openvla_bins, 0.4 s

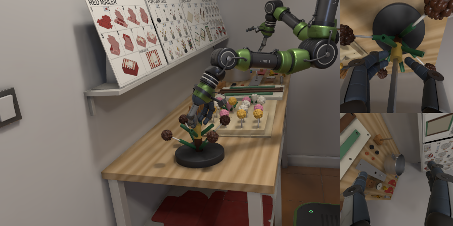R 506 -437 1916, -38 33 87, -37 -91 19, 126, tips 0 -75 146, 12 74 147, -12 74 147. L 101 31 1128, -11 83 54, -71 32 -63, 34, tips 0 27 144, 12 -25 145, -12 -24 146. Base. Camera 507, -12 -95 -29

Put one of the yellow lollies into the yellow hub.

128 128 128 128 128 128 255 128 128 128 128 128 128 128 128 128 181 97 150 136 121 103 106 128 135 129 128 121 129 128 122 129 128 128 128
